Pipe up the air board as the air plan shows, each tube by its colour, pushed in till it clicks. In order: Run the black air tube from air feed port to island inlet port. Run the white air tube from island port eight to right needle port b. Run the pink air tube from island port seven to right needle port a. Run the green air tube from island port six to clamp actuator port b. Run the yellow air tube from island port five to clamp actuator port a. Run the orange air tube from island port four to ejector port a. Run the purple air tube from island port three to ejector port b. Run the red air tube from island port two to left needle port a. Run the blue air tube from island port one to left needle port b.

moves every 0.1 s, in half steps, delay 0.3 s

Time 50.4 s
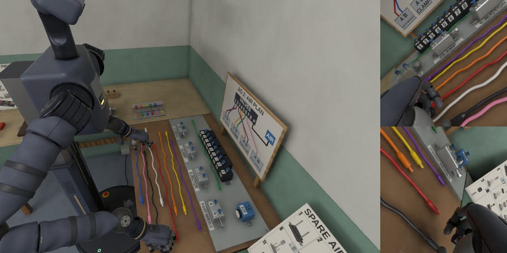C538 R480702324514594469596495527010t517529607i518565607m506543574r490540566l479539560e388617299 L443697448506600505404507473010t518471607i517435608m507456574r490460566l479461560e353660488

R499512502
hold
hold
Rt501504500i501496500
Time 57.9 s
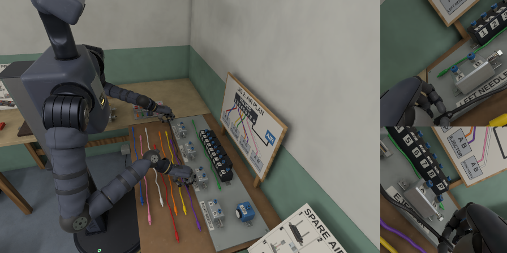C538 R503693387528592472594479527001t518535606i518557608m506543568r490541560l479540555e412660335 L475698510521598506406522473002t518466607i518444609m507455563r490457556l478458551e368648534

hold
hold
hold
hold
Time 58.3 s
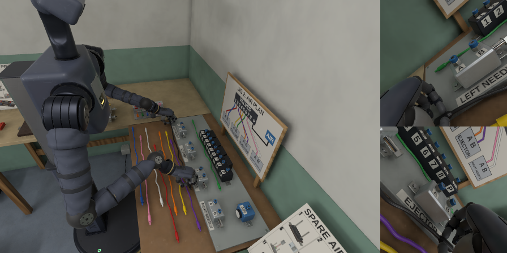C538 R506699390528592472594479527001t518535606i518557608m506543568r490541560l479540555e413661338 L477704513521598506406522473002t518466607i518444609m507455563r490457556l478458551e369649533

Rt500502500 L502508501t500495498i501505497e505498505
L504516501502500501500t500496498m500500502r500500501l501501501e508502500
L502516501515498506500t500497498i501504498m500501503r500501502l501501502e510516484
L502512501527494509500m500501503r500501503l501501503
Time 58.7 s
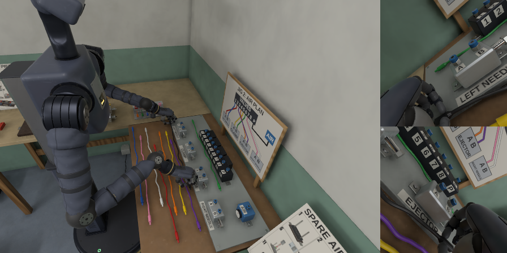C538 R505700390529592472594479527001t518535606i518557608m506543568r490541560l479540555e413661338 L477704513521598506406522473002t517466607i518444609m507455563r490457556l478458551e369649533

L504508501535492509500t500498500m500501503r500501503
L504508501537492510500i500503499m500500503r500501503l500501502
R502500501 L504508501537492510500t500499501m500500503l500501502
L504508501536492512500r500500502
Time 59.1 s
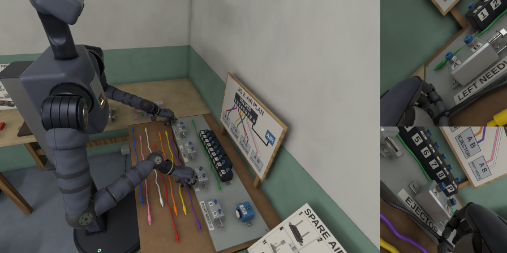C538 R505699390529592472594479527001t518534607i518557608m506543568r490541560l479540555e413661338 L477706513519597513406522474001t517466606i519444608m507456565r490458557l478459552e371652530

L504506501536490512500m500500502
L503506503537490510500l501500501
L503508503537492510500r500500501
L501506502534492511500t501498499e532514473
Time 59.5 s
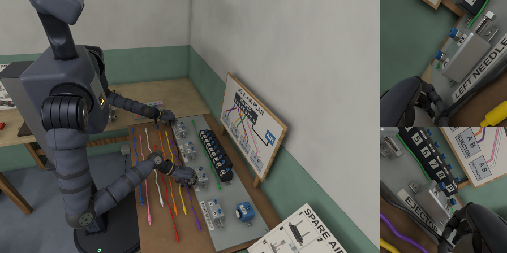C538 R505699390529592472594479527001t518534607i518557608m506543568r490541560l479540555e413661338 L477705514510590542406522474001t517466606i519444608m507456569r490459561l478460556e376658522

L501506502521494508500
hold
L503506505502500501500
Lm500500501
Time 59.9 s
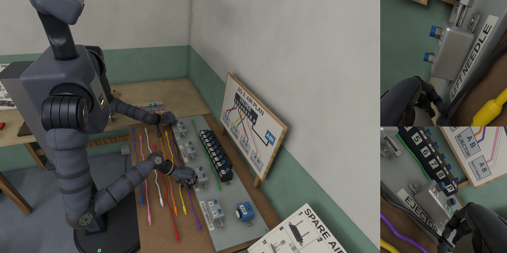C538 R505699390529592472594479527001t518534607i518557608m506543568r490541560l479540555e413661338 L477705514502579561406522474002t517467607i519444608m507456570r490459562l479460556e382662514

R502500499 L504506501t501496498
R512500487 L509504490t501494497i501506498m500500499r500500499l500500499
R520500472 L514498473m500500497r500500497l500500498
R526502459 L504482455496502501500
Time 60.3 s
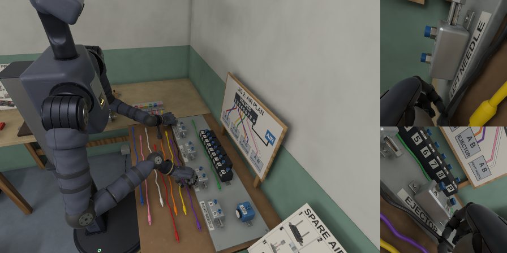C538 R505699390529592472594479527001t518534607i518557608m506543568r490541560l479540555e413661338 L476705514499575566406522474002t517467607i519444608m507456570r490459562l479460557e383663514

R525502453 L490464445492502498500m500500497r500499497l501499498
R521500452 L478456442490502497500m500500497r500499497l501499498
R518500455501500498500 L477460446490502497500t501495498m500500497l500499498
R520510464 L491478458492502498500m500499498r500499498l500499498
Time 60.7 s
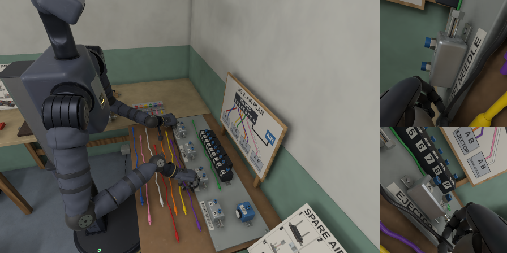C538 R509700385528592472594479527001t518534607i518557608m506543568r490541560l479540555e415660334 L478703509499576565406522474001t517466607i518444609m507456568r490459560l478460555e384664511

R521522475 L504502470494502498500m500499498
R516526486 L509518484l500499499
R509526496 L507524496i501506496
R504516501 L504516501
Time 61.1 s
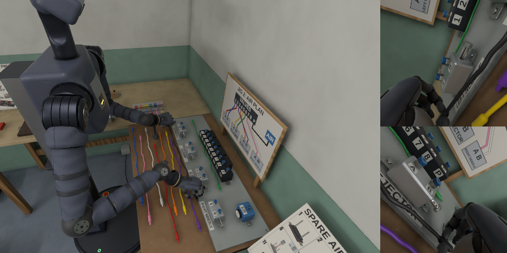C538 R513701376529592472594478527001t518534607i518557608m506543568r490541560l479540555e416656329 L474696498502580560406522474001t517466607i518444609m507456565r490458557l478459552e382665506

hold
hold
hold
R500504500
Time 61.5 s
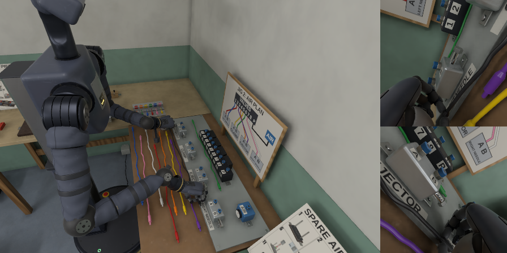C538 R516705374529592472594478527001t518534607i518557608m506543568r490541560l479540555e417657330 L476700496503581559406522474001t518466607i519444608m507455563r490457557l478458551e383666504

R500506500
R499508502490502497500e503508511
R501508502479506494500e504514524
R501508502473506493500i500498499e502518532
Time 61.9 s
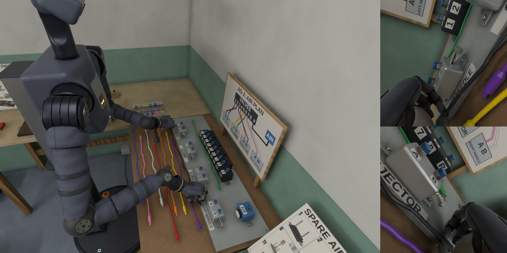C538 R516705374529592472594478527001t518534607i518557608m506543568r490541560l479540555e417657330 L476700496503581559406522474001t518466607i519444608m507455563r490457557l478458551e383666504

R500506500472506495500l500500501
R500506500472506495500t501501500m500500501r500500501
R500506500475506493500i500498500
R500506500483504495500m500500502r500500501l501500501
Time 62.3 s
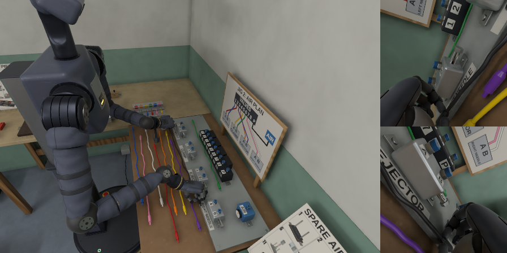C538 R516705374532586461594477527001t517534606i519557607m506543568r490541560l479540555e417659334 L476700496503581559406522474001t518466607i519444608m507455563r490457557l478458551e383666504

hold
Rr500500501
Ri500499500l500500501
Rt501504498i500497499m500500501 Lt501493497i502508496
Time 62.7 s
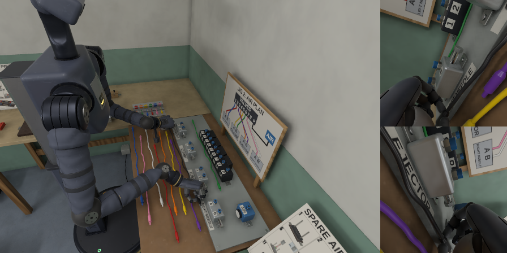C538 R516705374534577446594477527001t517534606i519557607m507543569r490541561l479540556e417662339 L476700496503581559406522474001t518466607i519444608m507455563r490457557l478458551e383666504

R501502498t502510495i502492496m500501500 L502498501t501486493i503513491m500500501r500500501l501501501
R501498498501500502500t503517491i503486492m500501498r499500498l500500498 L502492501498500499500t502480488i504519486
R501494498507502504500t503520489i504482489m500500497r499500497 L502482501492500498500t503479488r499500500e501496511
R501486498514502504500t502518490i503483490m500500497l501501498 L500474500484500498500m500500499l500499499
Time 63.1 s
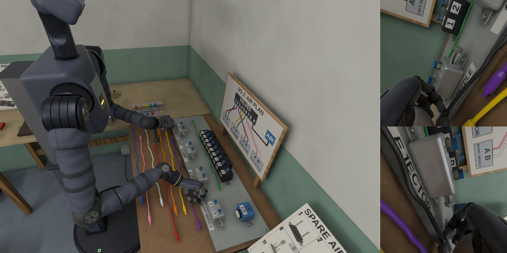C538 R516705373534577446594477527001t517534606i519557607m507543570r490541562l479540557e417662340 L476700496503581559406522474001t518466607i519445608m507455563r490457557l478458551e383666504

R501478498522500504500t501513493i503487493m500500497r500501497l501501498 L503464495477500494500i504519486r500499499
R501474498527500507500t501509495i502491495m500500497l500501498 L508458488473500493500r500499499
R503472497533502509500m500500497r500501497l500500498 L515460481469500492500
R507474496535502509500l500501498 L522468473465502493500
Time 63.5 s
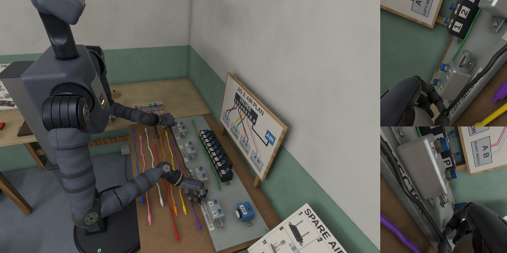C538 R516703373531581451594478525000t518535606i518557608m507544567r490541560l479540554e417661338 L476696495504585552406521472000t518465606i519445608m507455564r490457557l478458552e383665506

R514476493537500508500t500509496m500501498r500501498 L528472466463502492500
R521476493537500508500 L532472459463500490500
R525474490535500509500 L538468450465500491500e531508477
R532472488535500509500 L544468444465502491500
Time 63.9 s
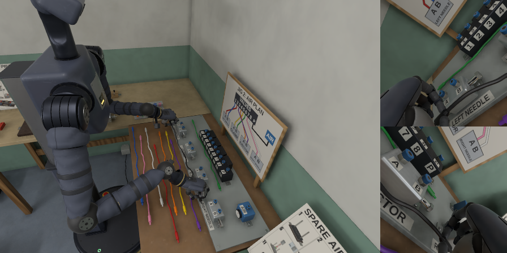C538 R517698374525593472596479519000t518535606i519557608m507544564r490542557l478542552e418659333 L480688490510595530407520468000t518465606i519445608m507455563r490457556l478458551e383666505

R537472485535502507500 L550468437465504491500e545506473
R540472484535502507500 L554470432465506493500e556500492
R540474484535504507500 L556472430465510493500e564492515
R542474484536506506500 L558478433467512493500e562488517
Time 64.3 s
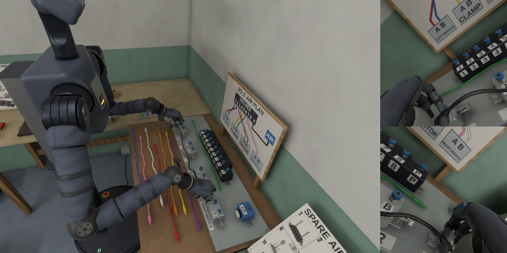C538 R522693373520598494597481514000t517535606i519557608m507545563r490543556l478542551e422654326 L488682480516598507409518464000t518465606i519445608m507455563r490457556l478458551e389667501

R543474485536506506500 L560482431467514493500e561486512
R544474483534506505500 L563484428467516493500e563484511
R544476483534506505500 L565488427466516495500e567480514
R544476483534506505500 L568492425466514495500e569474513
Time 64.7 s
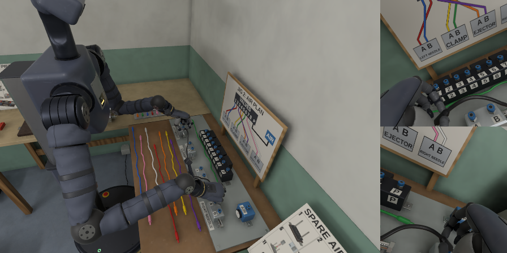C538 R532687370514596523599484505000t517536606i519557608m507545563r490543556l478542551e428649322 L502676462522595478407513466000t518465606i519445608m507455563r490457556l478458551e402666501

R544476483534508505500 L567494427466514495500e566472510
R544478483534508503500 L564498430466514497500e566470508
R543478485534506503500 L563500434466514497500e559474495
R542480484534506503500 L563502436466514497500
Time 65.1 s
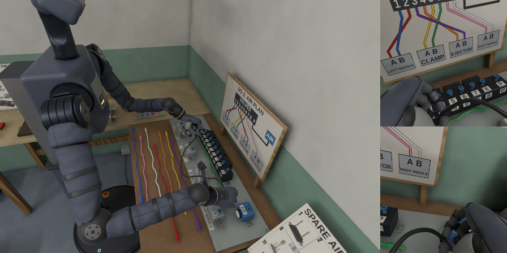C538 R540682367512589543599488498000t517536606i519557608m507545563r490543556l478542551e435646320 L515673447521587456404510473000t518465606i519445608m507455563r490457556l478458551e417662503

R542482484534506503500t503508496 L561504434465514499500
R543484485535506501500 L562504432467514499500
R545486485535506501500 L565504428467514499500
R548490484532506503500 L567506429466512501500
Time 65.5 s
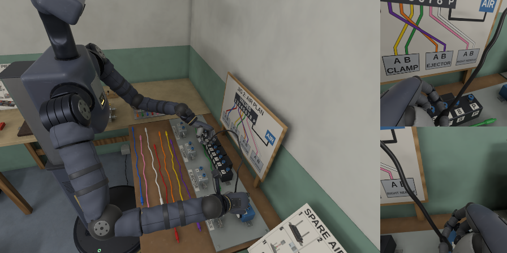C538 R551676365512574566599493490000t517536606i519557608m507545563r490543556l478542551e441645322 L530673429516571431402506483000t518465606i519445608m507455563r490457556l478458551e430656502

R543498485527504501500 L560506438473508501500
R536506489521502499500 L552506446479504501500e556450440
R521516493516502500500 L538514459485502502500e541458439
R509522496512502501500 L526526472489500501500e525470438
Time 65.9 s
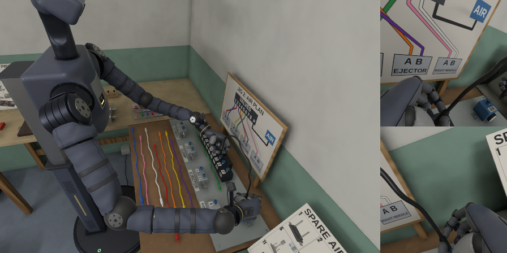C538 R561673362514555582599498485001t518535606i519557608m507545563r490543556l478542551e450646329 L544673413508552415400502492000t518465606i519445608m507455563r490457556l478458551e444648493

R500518500 L512524485
L503510495
R499500502
hold
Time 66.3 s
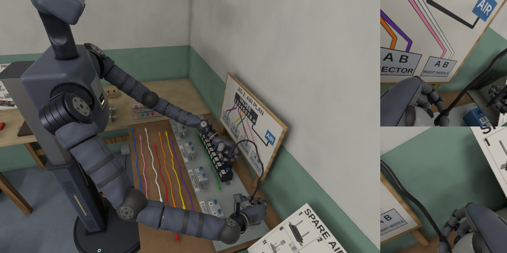C538 R565676361514545588599500484001t519535606i519557608m507545563r490543556l478542551e457645336 L551676405506542410400500494000t518465606i519445608m507455563r490457556l478458551e453639480

hold
hold
hold
hold
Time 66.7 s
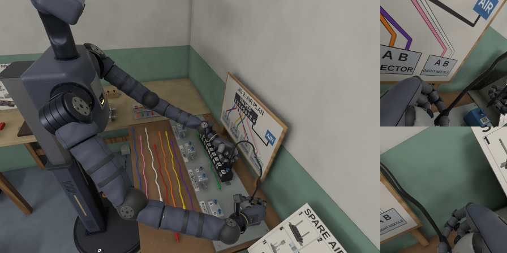C538 R565677361515546588599500484001t519535606i519557608m507545563r490543556l478542551e457645336 L552676405506542410400500493000t518465606i519445608m507455563r490457556l478458551e454639478

hold
Le509490511
Lt502481489i504520485e514484518
Le514484516
Le511486513
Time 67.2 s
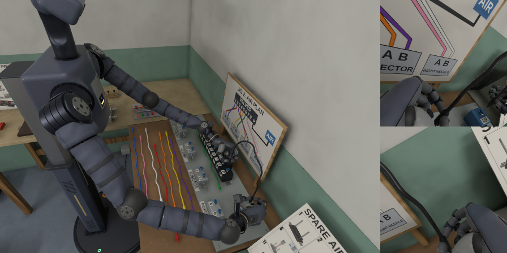C538 R565677361515546588599500484001t519535606i519557608m507545563r490543556l478542551e457645336 L552676405506543410400500493000t518465606i519445608m507455563r490457556l478458551e453639478

Le511486511
Le512486509
Le511486507
L501502498
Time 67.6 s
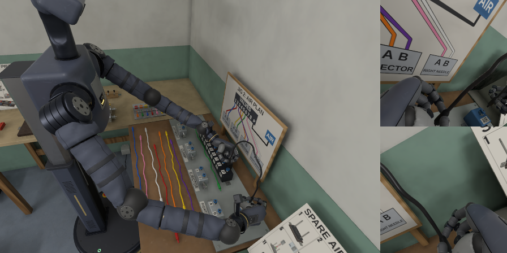C538 R565677361515546588599500484001t519535606i519557608m507545563r490543556l478542551e457645336 L552676405506543410400500493000t518465606i519445608m507455563r490457556l478458551e456635481

L503512495
L502520492
L502522492
L501520496
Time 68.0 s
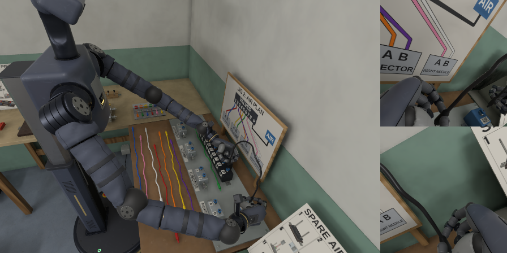C538 R565677361515546588599500484001t519535606i519557608m507545563r490543556l478542551e457645336 L552677405506543410400500493000t518465606i519445608m507455563r490457556l478458551e458633482

L498516499
L499512502
L499510502
L499508502
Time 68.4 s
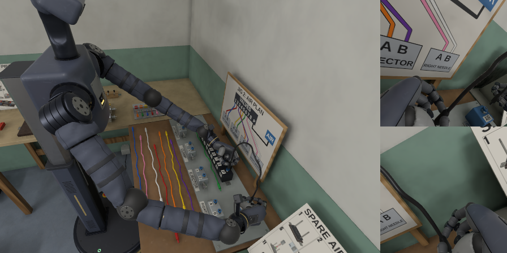C538 R565677361515546588599500484001t519535606i519557608m507545563r490543556l478542551e457645336 L552681403506542410400500494000t518465606i519445608m507455563r490457556l478458551e457633474

L499510502
L499512502
hold
L499510504
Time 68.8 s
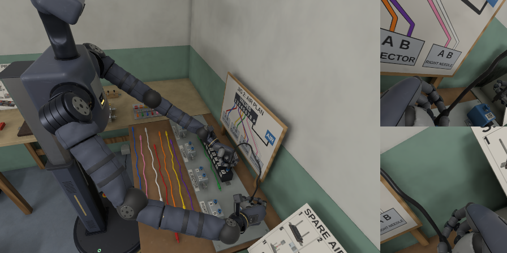C538 R565677361515546588599500484001t519535606i519557608m507545563r490543556l478542551e457645336 L552683404506542410400500493000t518465606i519445608m507455563r490457556l478458551e457632471

hold
hold
L498510506504498501500
L498510508506498502500
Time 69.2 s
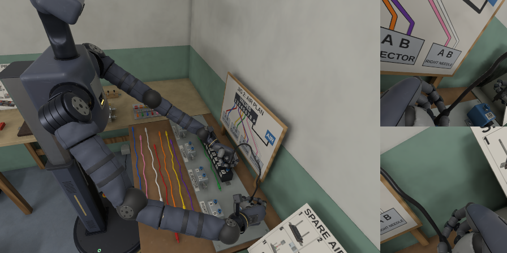C538 R565676361515546588599500484001t519535606i519557608m507545563r490543556l478542551e457645336 L552683403506542410400501494000t518465606i519445608m507455563r490457556l478458551e458631468

L498510508506500502500
L498512508506500502500
L498512508508500502500
R500500500 L497512510508500502500
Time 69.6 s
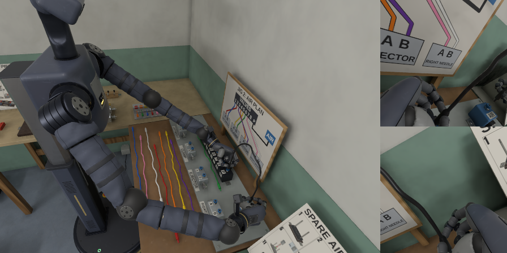C538 R565677361515546588599500484001t519535606i519557608m507545563r490543556l478542551e457645336 L552683404506544410400501493000t518465606i519445608m507455563r490457556l478458551e457632471

hold
hold
hold
R502508501497500495500
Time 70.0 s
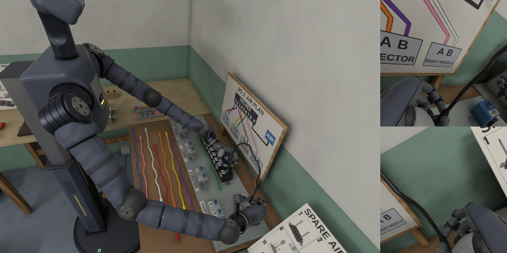C538 R565676361515546588599500484001t519535606i519557608m507545563r490543556l478542551e457645336 L552684404505548413400500494000t518465606i519445608m507455563r490457556l478458551e458632473

R501516498492500492500
R500522500492500492500
R500522500495500495500
R502518501
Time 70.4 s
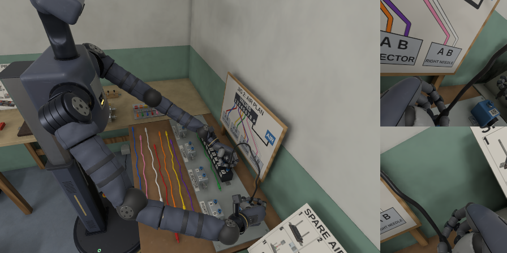C538 R565677361515546587599498484001t519535606i519557608m507545563r490543556l478542551e457645337 L552684404505548413400500494000t518465606i519445608m507455563r490457556l478458551e458632474

R502512501
R502512501
R499514502 Lt502481490i504520484
R499516502
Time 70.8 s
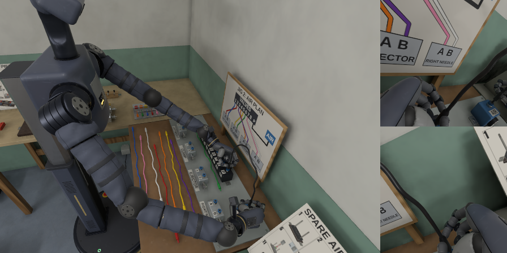C538 R565682360517549586598494484001t519535606i519557608m507545563r490543556l478542551e457646338 L552684404505548413400500494000t518465606i519445608m507455563r490457556l478458551e458632474

R499518502t501510496i502489493
R499518502498498501500t501512494i502487491
Rt500514493i500486490
R500508500499500502500t500516492i499485490
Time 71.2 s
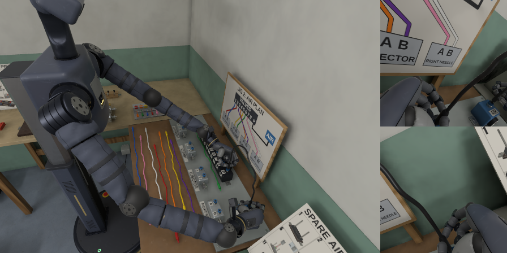C538 R565683360518548586598493484001t519535606i519557608m507545563r490543556l478542551e458646340 L552684404506548413400500494000t518465606i519445609m507455563r490457556l478458551e458632474

Rt501518490i502483488
Rt501519490i503482488
hold
hold
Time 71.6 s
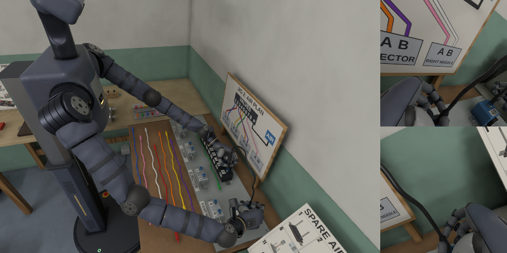C538 R566684360517549586599493484000t519535606i519557607m507545563r490543556l478542551e459645340 L552684404505548412400500494000t518465606i519445609m507455563r490457556l478458551e457632474

hold
R496516501498500501500 L499516504509498505500
R496522501496500499500 L498520501517498507500
R496526499 L497526503513500506500
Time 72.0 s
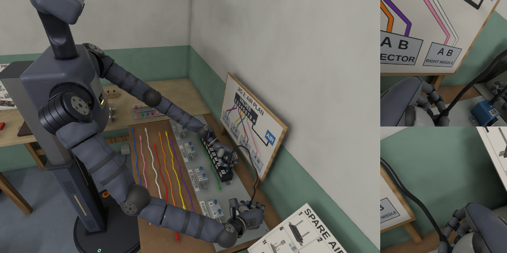C538 R566684360517549586598493484000t519536606i519557608m507545563r490543556l478542551e459645340 L552684404506548413400500494000t518465606i519445609m507455563r490457556l478458551e457632474

R496530499499498504500 L497530505
R496532499 L496534507t503480488i504519486
R496534499 L496536507
R498528499 L495536509503498503500
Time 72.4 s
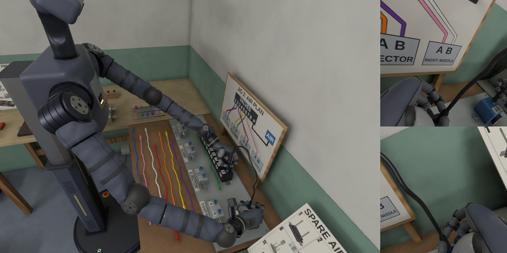C538 R565685360518549585598491484000t520536606i519557608m507545563r490543556l478542551e459645341 L552684404505554416400498493000t518465606i519445609m507455563r490457556l478458551e459630474

hold
hold
hold
Rt500516491i505481486
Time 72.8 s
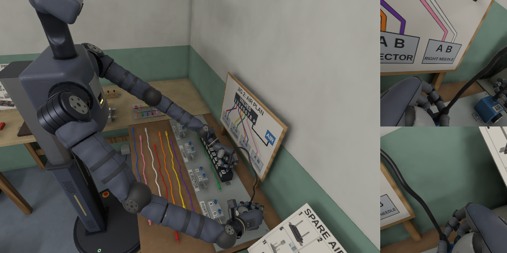C538 R565686360517549585598491485000t520537606i519557608m507545563r490543556l478542551e461644341 L552685404505554416400499493000t520464604i519444608m507455563r490457556l478458551e459630472

R496524499
R498512499499500502500t500518489i504481488 L496530507504498499500
R499502502500500500500 L494530507505498495500
R499500502 L492532508t500482491
L491534510
